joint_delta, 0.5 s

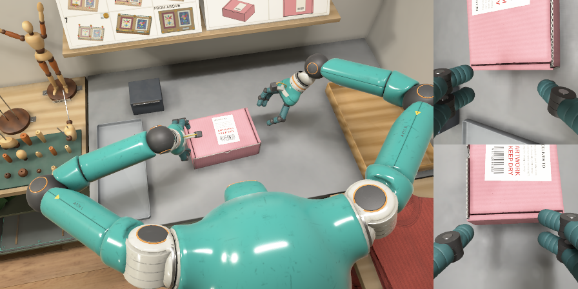R joints 87 69 -85 96 123 -54 26, 487 -162 953, 2 54 -84, 100 7 7, 59, tips 0 -39 145, 12 37 147, -12 38 147. L joints 61 63 -53 133 55 -73 76, 432 119 956, 48 -30 -83, -86 2 -50, 59, tips 0 39 146, 12 -37 146, -12 -37 146. Torso joints 483. Base. Camera -192 150 1944, 51 -11 -85, -20 -98 1

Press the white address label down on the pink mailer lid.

R498498499498500500499501t500500500i500500500m500500500 L499500499501499500501501t500500500i500500500
